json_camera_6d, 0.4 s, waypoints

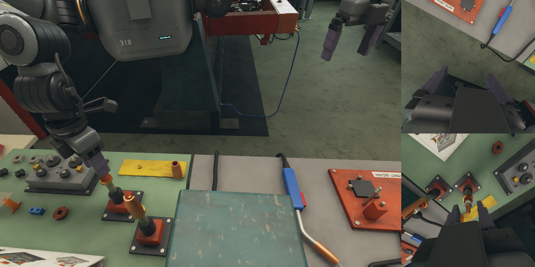R -253 78 499, 6 72 69, -81 -37 45, 42. L 378 -213 536, 6 72 69, -98 16 -8, 94. Base. Camera 1451, -6 -72 -69
{"right": {"position": [-0.253, 0.078, 0.499], "rotation": [-0.580, 0.588, -0.565, -0.813, -0.366, 0.453], "gripper": 0.042}, "left": {"position": [0.378, -0.213, 0.536], "rotation": [0.170, 0.673, -0.720, -0.983, 0.163, -0.080], "gripper": 0.094}, "base": [0.000, 0.000, 0.000]}

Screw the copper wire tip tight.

{"right": {"position": [-0.253, 0.078, 0.500], "rotation": [-0.580, 0.589, -0.563, -0.812, -0.367, 0.453], "gripper": 0.000}, "left": {"position": [0.378, -0.213, 0.536], "rotation": [0.170, 0.673, -0.720, -0.983, 0.163, -0.080], "gripper": 0.094}, "base": [0.000, 0.000, 0.000]}
